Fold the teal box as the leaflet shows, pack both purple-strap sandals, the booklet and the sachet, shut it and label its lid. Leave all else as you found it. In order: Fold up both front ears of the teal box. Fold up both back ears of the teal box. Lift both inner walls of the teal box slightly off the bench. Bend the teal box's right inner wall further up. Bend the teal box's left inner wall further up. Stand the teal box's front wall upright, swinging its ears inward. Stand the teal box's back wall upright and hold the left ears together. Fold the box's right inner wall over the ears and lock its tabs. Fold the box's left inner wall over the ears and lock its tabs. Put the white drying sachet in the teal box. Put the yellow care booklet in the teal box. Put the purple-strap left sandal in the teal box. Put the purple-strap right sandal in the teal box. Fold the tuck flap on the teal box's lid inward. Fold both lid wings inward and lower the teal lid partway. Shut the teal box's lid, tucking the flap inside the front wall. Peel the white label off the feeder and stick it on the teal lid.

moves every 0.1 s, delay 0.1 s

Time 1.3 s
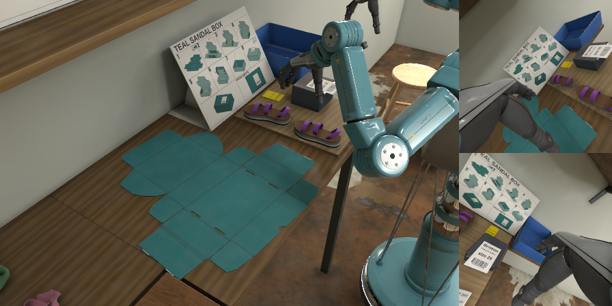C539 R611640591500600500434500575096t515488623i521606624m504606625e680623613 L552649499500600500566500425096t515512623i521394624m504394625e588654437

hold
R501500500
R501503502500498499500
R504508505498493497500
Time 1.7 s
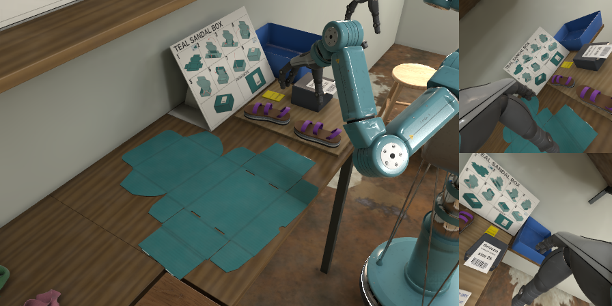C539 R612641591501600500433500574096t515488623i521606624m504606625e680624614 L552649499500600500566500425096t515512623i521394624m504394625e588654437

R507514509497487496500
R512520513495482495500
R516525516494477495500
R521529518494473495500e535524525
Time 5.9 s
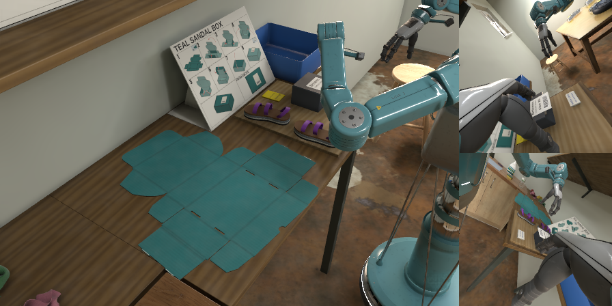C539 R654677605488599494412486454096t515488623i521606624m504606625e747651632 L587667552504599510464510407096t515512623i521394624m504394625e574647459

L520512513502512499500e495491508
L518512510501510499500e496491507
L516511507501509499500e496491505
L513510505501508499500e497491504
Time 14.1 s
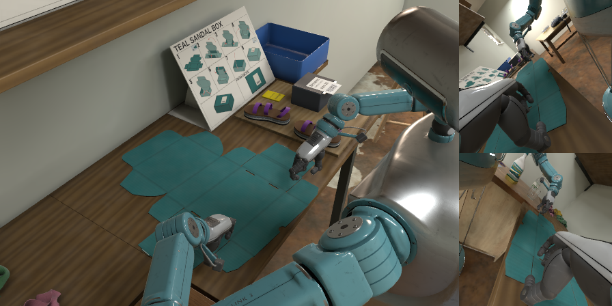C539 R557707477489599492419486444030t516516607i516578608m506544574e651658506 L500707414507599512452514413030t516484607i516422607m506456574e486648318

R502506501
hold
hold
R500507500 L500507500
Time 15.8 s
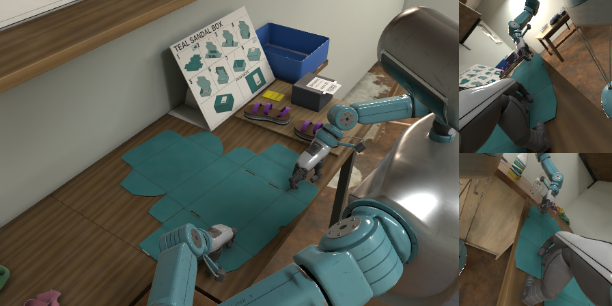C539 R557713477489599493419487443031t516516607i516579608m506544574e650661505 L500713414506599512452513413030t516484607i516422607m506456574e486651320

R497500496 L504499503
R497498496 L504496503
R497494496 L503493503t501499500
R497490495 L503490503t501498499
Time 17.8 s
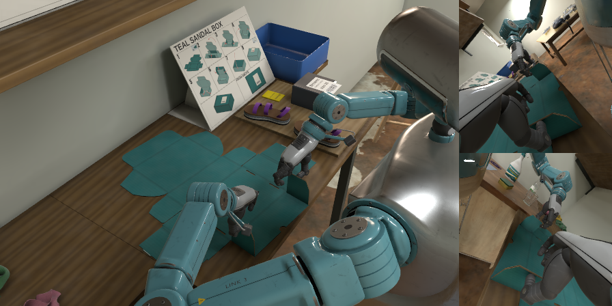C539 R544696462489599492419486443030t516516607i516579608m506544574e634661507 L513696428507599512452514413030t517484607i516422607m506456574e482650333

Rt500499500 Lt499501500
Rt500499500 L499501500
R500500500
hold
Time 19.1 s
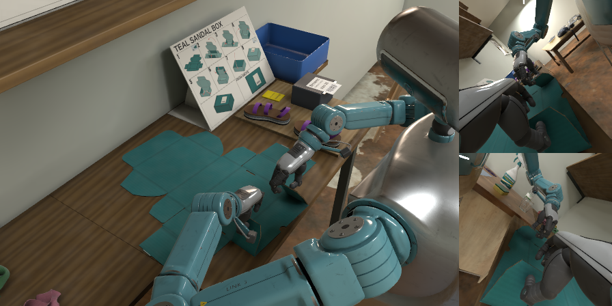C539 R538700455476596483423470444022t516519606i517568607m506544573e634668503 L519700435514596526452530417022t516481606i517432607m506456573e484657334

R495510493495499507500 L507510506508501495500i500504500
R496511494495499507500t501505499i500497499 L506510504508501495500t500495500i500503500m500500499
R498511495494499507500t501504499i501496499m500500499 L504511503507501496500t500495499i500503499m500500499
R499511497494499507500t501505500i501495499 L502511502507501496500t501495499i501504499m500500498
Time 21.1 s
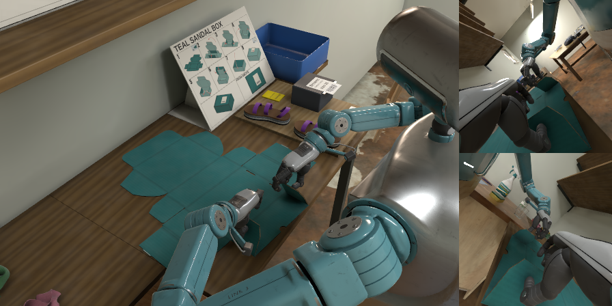C539 R542695459472594480424466445034t515511608i516578608m506543574e641662506 L516695430516594530453534419034t515488608i516422608m506456574e483650327

R498485535509499493500t501504499 L465485499492501508500
R482495542508498499500e485489506 L456496513497502508500
R474503545508498502500 L453503521501502508500t500499500
R473507545508499503500 L453507522503501508500e496502520
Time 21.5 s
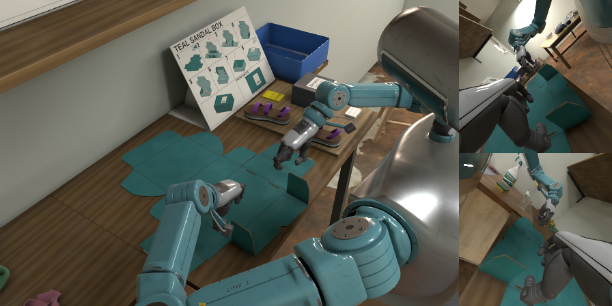C539 R540690475479598492423479440031t516515607i516578608m506543574e636657509 L500690431505598521448520417031t516485607i516421608m506456574e481647332

R474511544507500503500 L454511522503500507500
R474515544506502504500 L454515521503498507500
R473518543505503505500 L454518521504497506500
R474518543505503505500 L454518521504497506500
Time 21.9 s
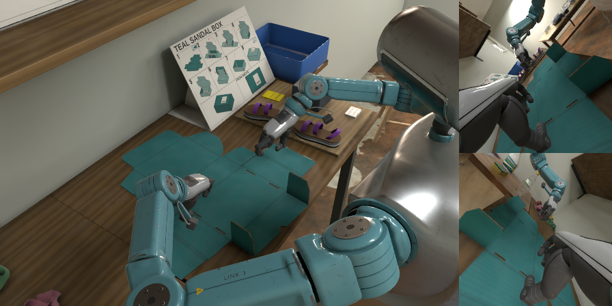C539 R529695494475597501423481439030t516515607i516578608m506543574e627659508 L480695440496597525447519417030t516484607i516421608m506456574e480651341

R474518543506502504500 L454517521504498506500
R476519540505502504500 L458519520503498506500
R480523531504502503500 L467523517503498504500
R486523520503502502500 L479524512
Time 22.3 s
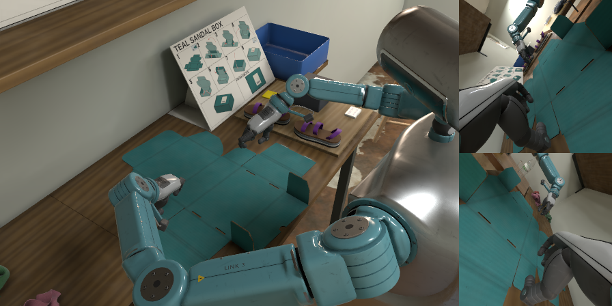C539 R518703512469595508423480440030t516516607i516578608m506543574e616662505 L461703449488595529448519417030t516484607i516421608m506456574e482656354

R493514509 L490515506
Le499498502
R500500500 L500500500500499501500
hold
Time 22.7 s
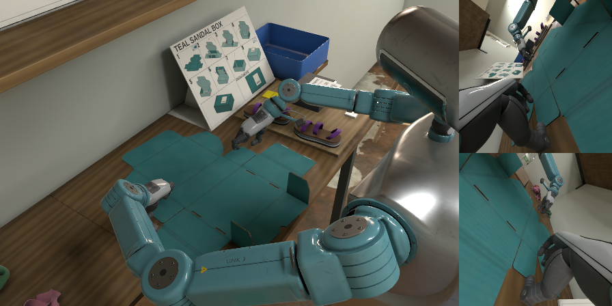C539 R515708515468594510422480440030t516516607i516578608m506543574e614663503 L457708451487594530448520417030t516484607i516421608m506456574e482656357

hold
hold
R500507500 L500507500
R500513500 L500513500
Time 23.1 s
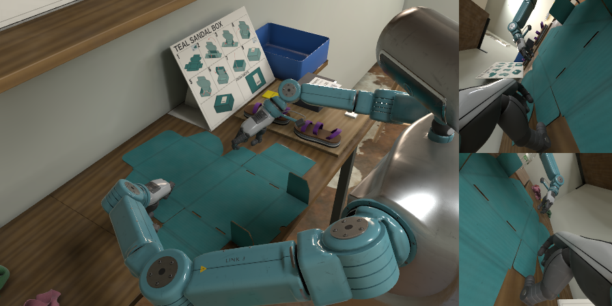C539 R515708516468594510422480440030t516516607i516578608m506543574e614663503 L457708451487594530449520416030t516484607i516421608m506456574e482657357

R499512499 L501513501
R498508499 L501507502
R498504497 L502503502
R497503496e498498500 L503502503
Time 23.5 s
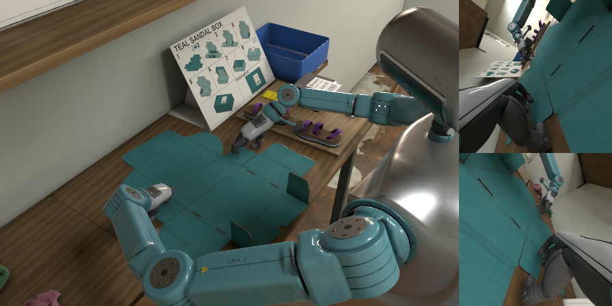C539 R515712515468594510422480440030t516516607i516578608m506543574e613665502 L458712452487594530449520416030t516484607i516421608m506456574e483659358

R496503495 L503502504
R497503496 L503502504
R497500496 L503500504
R497498496 L504497504t501500500
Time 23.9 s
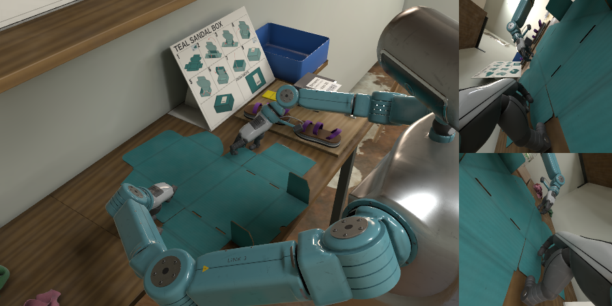C539 R514712514469594511422481440031t515515607i516578608m506543574e612664502 L458712453486594530449519416031t515485607i516421608m506456574e483658358

R497494496 L504493504
R497490496 L504489504
R496486495t502502499 L505486504
R495484494t502503499 L506484506t501497498
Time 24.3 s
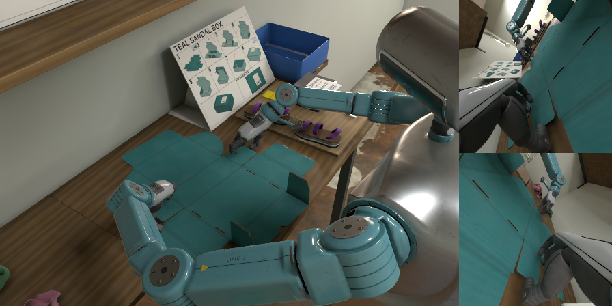C539 R513709514469594511422481440033t515513608i516578608m506543574e613663503 L459709453486594530449519416033t515487608i516421608m506456574e482657358

R493483492 L507483508t501496498
R491482489t502504498 L510482510
R488482486 L512482513t502495498
R486485483t502505498 L515485516t502495498
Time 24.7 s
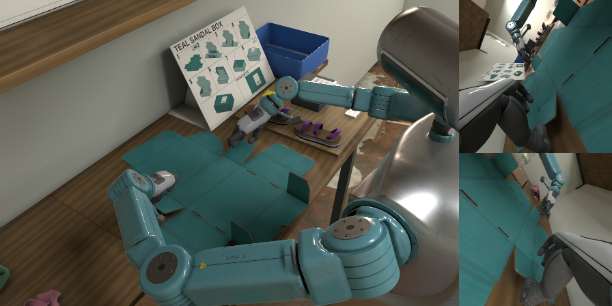C539 R512701512469594511422481440032t516514608i516578608m506543574e612660504 L461701455486594530449519416032t515486607i516421608m506456574e481653358

R483488480 L517488519t502496498
R482493479 L519493521
R481499478t502502499 L519498522t503499499
R482504480 L518503520t503501500e501498513
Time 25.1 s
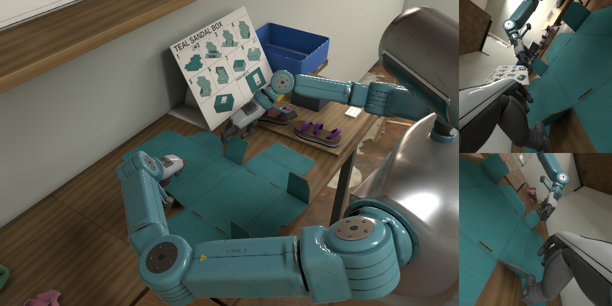C539 R506694505468594511422481440027t516519606i516578608m506543574e606657504 L467694462486594530449519416026t515480605i516421608m506456574e481651363

R488507487t502498500 L511506512t503503501e501499507
Rt502496501 Lt503504501
Rt502495502 Lt503506502
Rt502494502 L500507500t503506502
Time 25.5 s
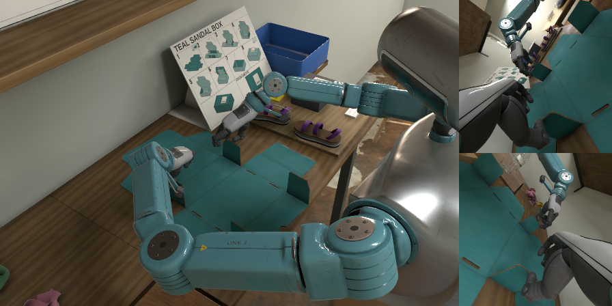C539 R502693500468594511422481440026t516520605i516578608m506543574e604657503 L471693466486594530449519416026t515480605i516421608m506456574e481650365

Rt502494502 Lt503507502
R500510500t501498501i500498500 L501509500t502502501i500502500
R497512496498499501500t502506500i501492500 L504511503501501499500t502493500i501508500
R494513492497499503500t502511500i501488500 L507513507503501498500t503489500i502512500
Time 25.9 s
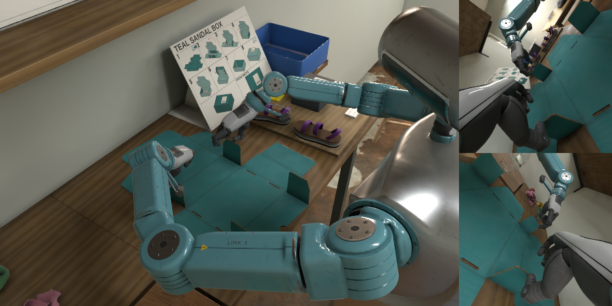C539 R502693500468594511422480440026t515520606i516578608m506543574e604658502 L471693466486594531448520417027t515482606i516422608m506456574e481650365

R492515491496498505500i501488500 L509514509505502497500t503491500i502512500
R492513490496497506500t501501501i501492500 L509513509507503496500i501511500
R492507489496497507500t499494500i500500499m500500499 L510506510508503496500t500505500i500501499
R493507489495497507500m500500498 L510507508507503496500t499506500m500500498
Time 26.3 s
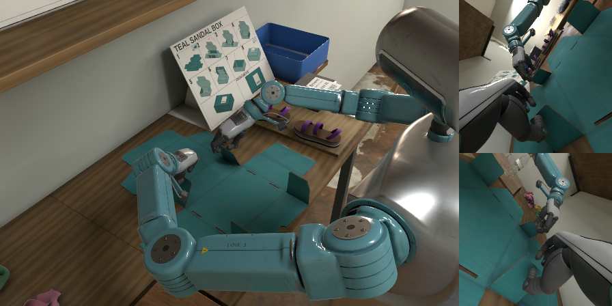C539 R498697496461592504426472439011t517528606i517565608m506543574e603663499 L475698470492592538447528420010t517471606i518437608m506456574e484656367

R493509491495497507500t500501499i500497499 L509509508507503496500t500500499i500502498
R493511491495497506500m500500498 L507511507507503496500i500504499m500500498
R494511492496497506500 L506511506507503496500t501495499
R496511494496496507500t501504499i501497499m500500498 L505511505507503496500t500496500i500503500m500500499
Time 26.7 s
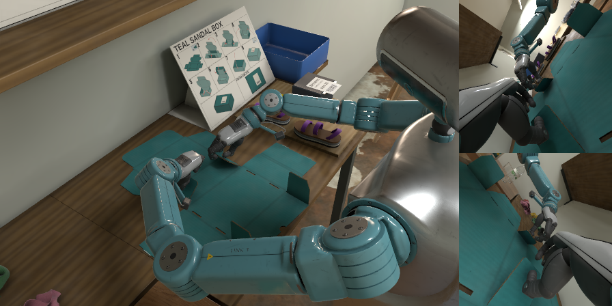C539 R495701492453588496432461438012t517527605i518563607m506543572e601668495 L479701474499588547445539426011t517473605i518438606m507456572e487662369

R498511496495496507500t501504500i501496499 L504511504507503496500t500496500i500503500m500500499
R498511497495497507500t501504500i501496499 L503511502507503496500t501496499i501504499m500500498
R499510499496497506500t501504499i501496499 L502510501507503496500t501496499i501505499
R500508499496497506500t500505499i500495499m500501499 L500508500507503497500t501495499i501505499
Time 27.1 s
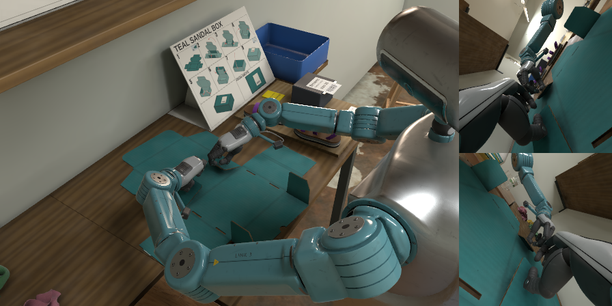C539 R493705490444582488440450438005t517531605i519559606m506543570e599672490 L481705476507583556445550433004t517468605i519441606m507456570e492668371

R501505500497498504500t501505499 L500505500505502498500t500495499m500500499
Rt500500501i499504502m500500502 Lt500501502i499495502m500501504
R500501500t500498503m500500502 Lt500503503m500500505
Rt500496503i499505502m500500502 Lt500504503
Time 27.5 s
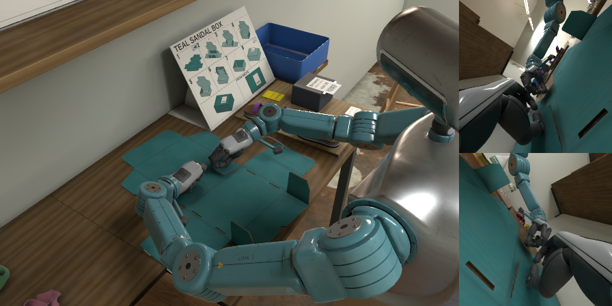C539 R493707489441579483444445438001t518535605i519558606m506544571e598673489 L481707476510579560444555437000t518465605i519442606m507457571e493670372

Rm500500502 Lt500503502
Rm500500502 Lt500503501
Rt500498501m500500502
R501498501500501500500t500494502i500503500m500500502 L499498499499500500500t500506502i500497501
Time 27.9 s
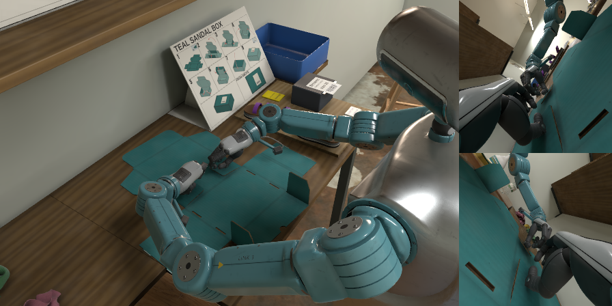C539 R493707489441579484444445438005t518532607i518561608m506544573e598673489 L481707476510579560444555437005t518468607i518439607m507456574e493670372

R503490505502503497500t499489501i499509500e509494511 L496490496497498501500t499511501i499491500
R507481509504504494500t498482499i498514500e514488519 L492481492494496503500t498517499i498486500
R512473514506504492500t497478500i498517504e517480524 L487474486491495506500t496522500i497483504
R517470519508505489500t498484501i498512504e517474526 L483470481488495507500t498516501
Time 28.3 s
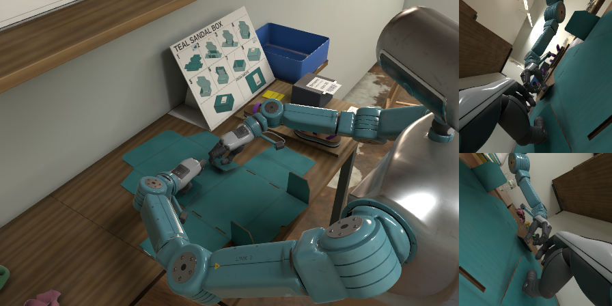C539 R496701492446583489438452438024t516519608i517572608m506544575e604669496 L478702473505583555445548432024t516481608i517428608m507456574e488665366

R519469522509505487500t499495503 L480469478486495507500t499505503
R523473522507504486500t500503502 L480473475485496506500t501497503e482464485
R532484522502501484500 L482484466484499501500t501495502e487471485
R541495521497498483500 L484495457484502495500e492481485
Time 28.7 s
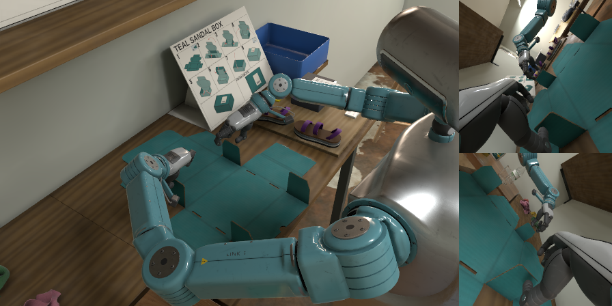C539 R506690502462593502427472438037t515511610i515581612m506544575e610657505 L470690462493593537446528421037t515490611i515419612m507456574e480651359

R546503520495495485500 L485504452485505493500
R547508519496493486500 L486508451487507494500
R548512519498491488500 L487511451489509497500
R546514518499490490500 L487514452490510498500
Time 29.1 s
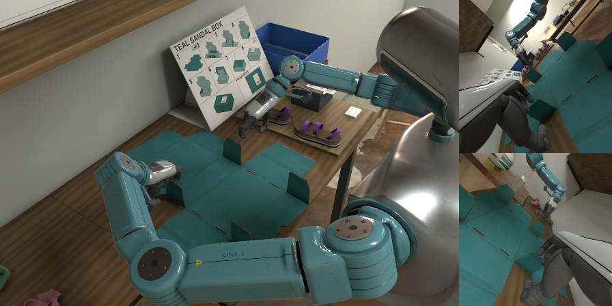C539 R526692510483598496427485434035t515512610i515581612m506544575e617654508 L464692441503598518442516420035t516487611i515419612m507456574e479648352

R540519517499492492500 L487520458492509498500
R532524515499494494500 L489524467494507499500
R521528512499496497500 L490528478
R512527509 L492527487
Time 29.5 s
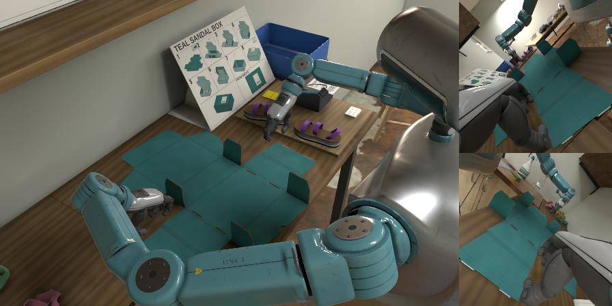C539 R542701517494600494433491427035t515512610i515581612m506544575e622655509 L459700424505600507434509426035t516487611i515419612m507456574e479650349

R505517505 L496517495
Le499499501
Re500496502 L500500500
hold
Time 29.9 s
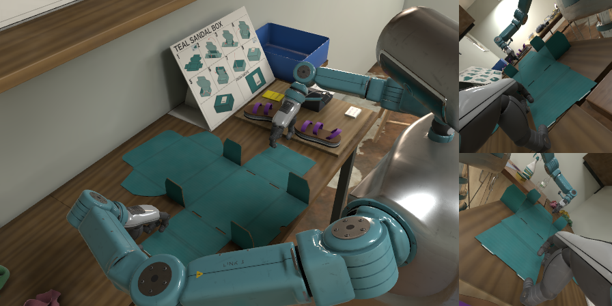C539 R544707519494600493433491426035t515512610i515581612m506544575e622656508 L457706422505600507433509426035t516487611i515419612m507456574e480650350

hold
hold
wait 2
R499500499
hold
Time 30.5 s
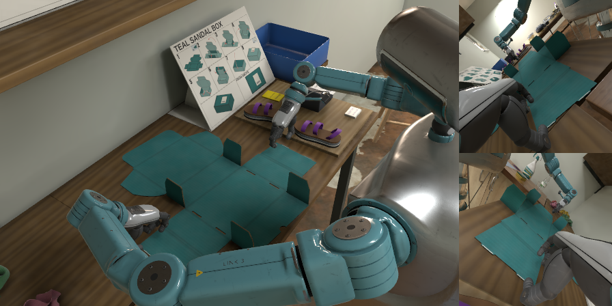C539 R544706519494600493433491426035t515512610i515581612m506544575e622656508 L457706422505600507433509426035t516487611i515419612m507456574e480650350

hold
R500501500 L500502500
R500508500 L502508500
R499516500 L503515500
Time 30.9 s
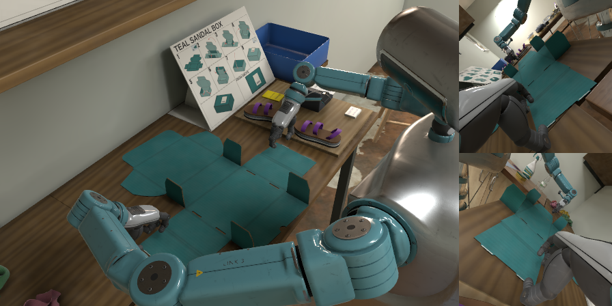C539 R544708519494600493433491426035t515512610i515581612m506544575e622656508 L457708422505600507433509426035t516487611i515419612m507456574e480651350

R499516499 L503515501
R499510499 L501510502
R498504498 L502505502
R497503496t500500501 L504502504
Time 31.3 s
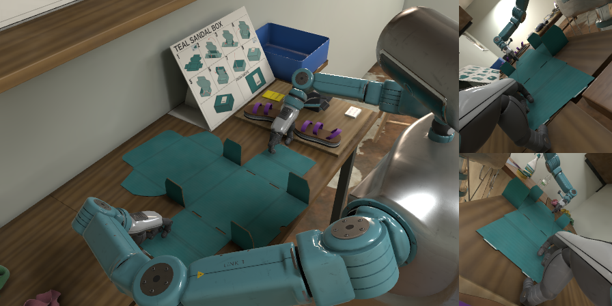C539 R543712518494600493433491426035t515512610i515581612m506544575e620658507 L458712423505600507433509426035t515488611i515419612m507456574e481653351

R495503495500499500500 L505502505
R495502494 L506501506500500499500
R497500496 L504499505
R498496497 L503495504
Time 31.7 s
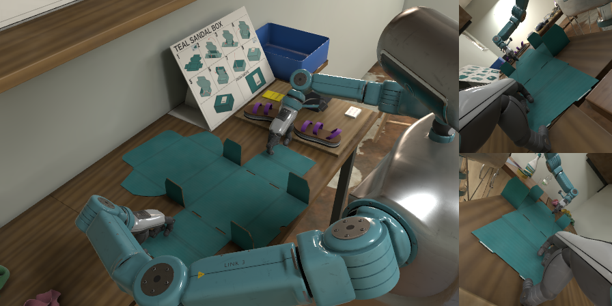C539 R542712517494600494434492426037t515511611i515581612m506544575e620658507 L459712424505600506434508425037t516489612i515419612m507456574e481653351

R498492497 L503491503t499498499
R497487497t500503500 L503486504t499497499
R496483495t500504499 L505483505t499496498
R494480493 L506481507
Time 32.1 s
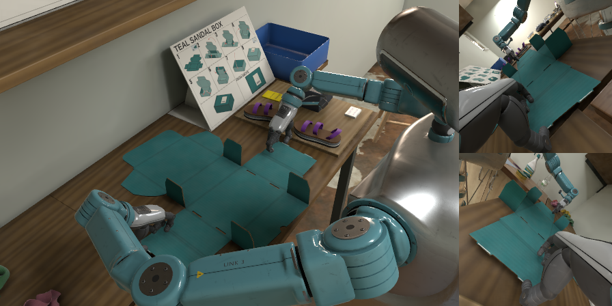C539 R542707516494600494433492426038t516509613i515581612m506544575e620657508 L460707425505600506434508425038t516490612i515419612m507456574e480652350

R492480491t499506498 L508480509t499495498
R491482489 L509481510
R490484488t499507497 L511483512t498494498
R489486487 L511485513t499494497e498492503
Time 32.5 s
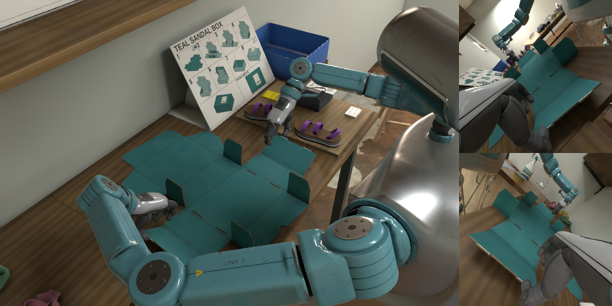C539 R539699514494600494433492426038t516509612i515581612m506544575e620654509 L463699427505600506434508425037t515490611i515419612m507456574e479649350

R488489486t499508497 L511489513t499494497
R489493487 L510493512t499494498
R492498490 L507497509
hold
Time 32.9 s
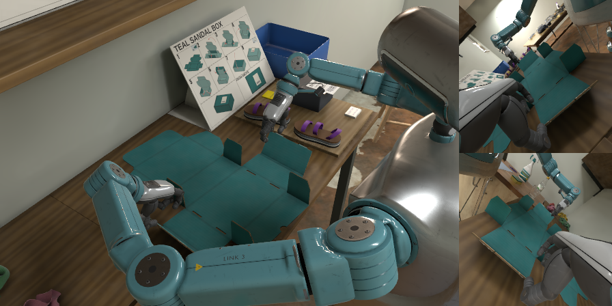C539 R536694510494600494434492426033t515515609i515581612m506544575e618653509 L466694431505600506434508425032t515485609i515419612m507456574e479646351

R498504498 Lt499498501
Rt499502501 L501502502t499499502
R499504500 L500503501
R502506503t499501502 L496505497t499499502
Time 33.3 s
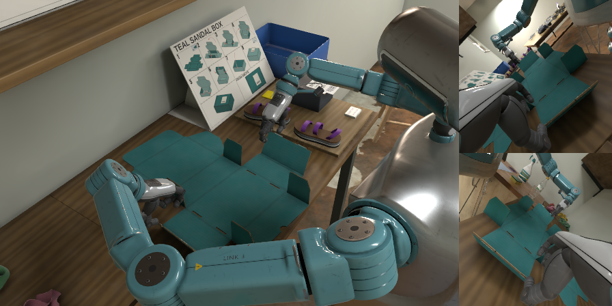C539 R536694509494600494434491426033t515514609i515581612m506544575e618653509 L466694431505600506434508425034t515487610i515419612m507456574e479646351

R506508507 L491508492
R510510512t499502502 L487511487
R513511514 L486510485t499497501
R515511514498500501500t501499501 L497499490503500497500t500501500
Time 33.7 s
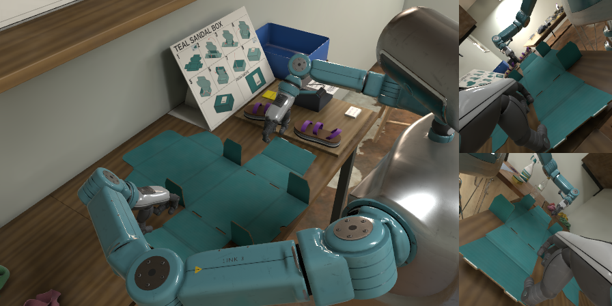C539 R540698514494600493434491426032t514515611i515581612m506544575e620654509 L461698426506600507434509426033t514486611i515419612m507456574e479648349

R517514511497500503500t501498500e512503501 L512486499506500495500t501502500
R517518503493500506500 L524478510506500495500
R516519496490500508500 L531477519504500496500
R510513496493500506500 L536481529499499500500
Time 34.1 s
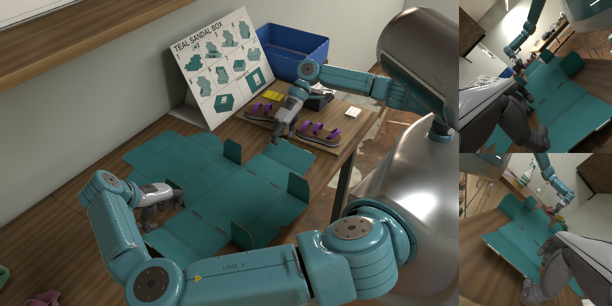C539 R546704515486598484435479427034t515513611i515581612m506544575e627658508 L470690430512598514435518427035t515487611i515419612m507456574e479648346

R503505499t500499500 L539488536494498505500e497490520
R500501500 L541496540492498507500e498489531
R500501500500500500500 L539503539492498507500e500491537
L532516533494499506500e504501534
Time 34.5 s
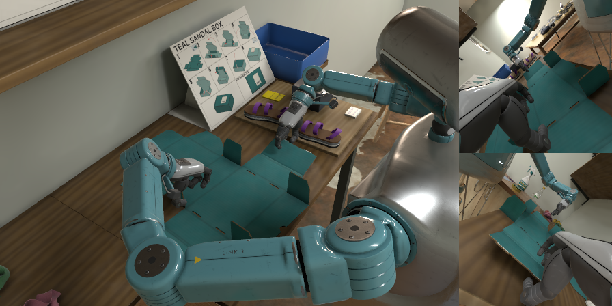C539 R547706515484597482435476428035t515512611i515581612m506544575e628659508 L487688446503600504436505424035t515487611i515419612m507456574e478644358

L523530525496499504500e507511527
L516539518e508517519
L511541513e508518513
L507536507
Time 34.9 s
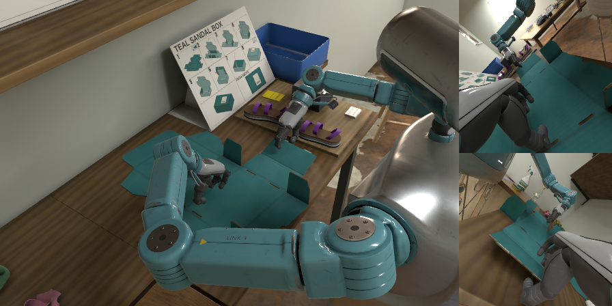C539 R547706515484597482435476428035t515512611i515581612m506544575e628659508 L494703454500600499436500423035t515487611i515419612m507456574e482650367

L503529503
L501521501
L500514500
L500507500
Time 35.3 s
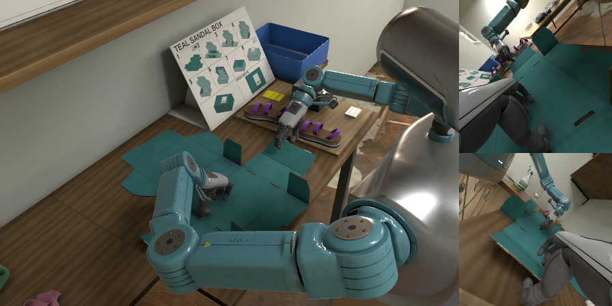C539 R547706515484597482435476428035t515512611i515581612m506544575e628659508 L495712455500600500436500423035t515488611i515419612m507456574e484654368

L500505499
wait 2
R500500500
R499500499
R495502495
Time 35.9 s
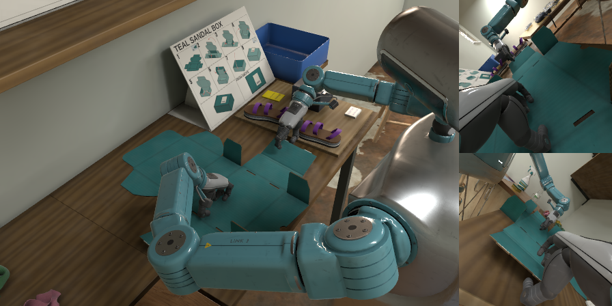C539 R547706514484597482435476428035t515512611i515581612m506544575e628659508 L495712455500600500436500423035t515488611i515419612m507456574e484654368

R490504489
R486502485501500499500
R484498484503500497500
R486489486505500496500 Li500499501
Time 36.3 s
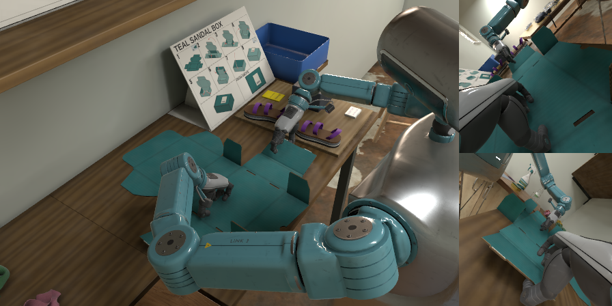C539 R542706509486598484435479427036t515512611i515581612m506544575e625660507 L495712455500600500436500423035t515488611i515419611m507456574e484654368

R489480488506500495500
R489471488504500496500
R487467486t500501499
R483466482e490486504
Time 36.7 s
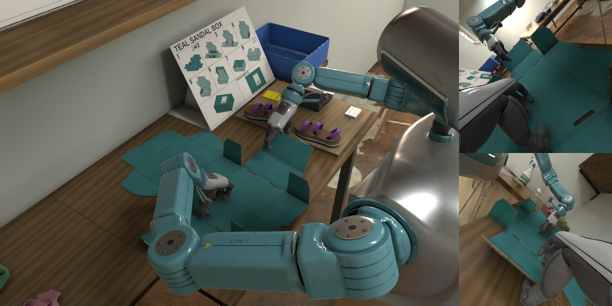C539 R537695504491599490434486426036t515512611i515581612m506544575e622655509 L495712455500600501436500423035t515488611i515419612m507456574e484654368

R480468479t500502499 Lt500500501
R477471475
R475476473 Li500499501
R474483471t500501500
